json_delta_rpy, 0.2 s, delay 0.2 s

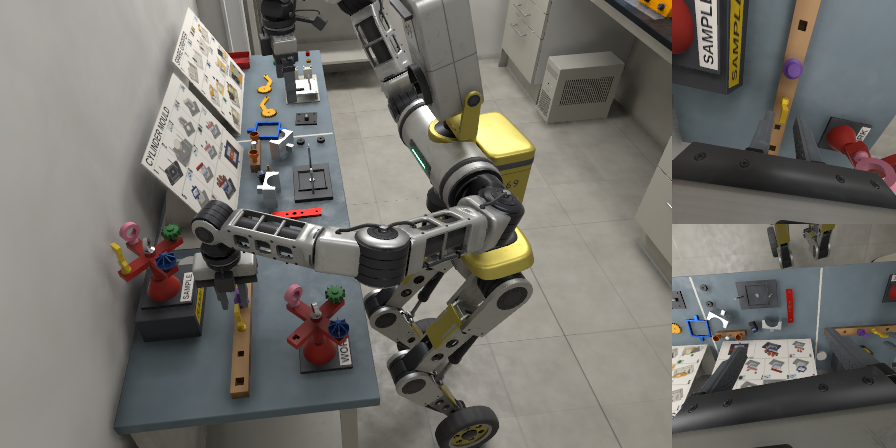R 360 -181 362, 0 0 -100, 0 100 0, 110. L 561 179 110, 0 0 -100, -99 16 0, 28. Base. Camera 511 887 915, -17 -72 -67, -96 26 -4

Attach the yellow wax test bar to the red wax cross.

{"left": {"position": {"x": 0.1, "y": -0.1, "z": -10.8}}}
